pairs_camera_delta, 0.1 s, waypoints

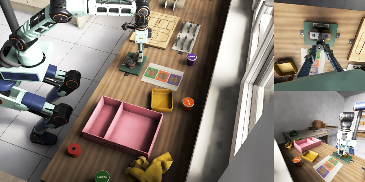R 16 -185 1384, -2 65 76, 1 -76 65, 28. Base. Camera 1732, 2 -65 -76

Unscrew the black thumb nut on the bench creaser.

position x=+0 y=+1 z=+0 rotation rx=+0.5 ry=+0.0 rz=+0.0 grip=+11 | base forward=+0 left=+0 turn_left=+0.0
